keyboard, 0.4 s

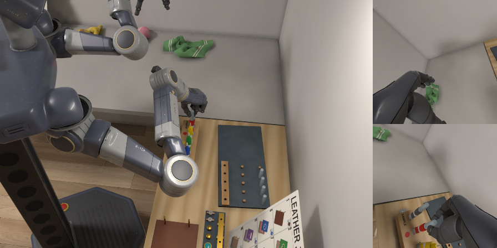R 22 886 909, 0 100 0, 84 0 54, 1, tips 16 37 124, 16 60 125, 7 45 63, -10 43 56, -22 42 51. L -125 660 1225, 0 100 0, -91 0 -40, 96, tips 15 12 123, 21 -106 124, 4 -106 125, -13 -107 122, -28 -104 102. Base. Camera 1041, 0 72 69, 100 0 0

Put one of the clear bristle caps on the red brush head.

R> f2 z4 thumb -1 -10 2 index -1 11 2
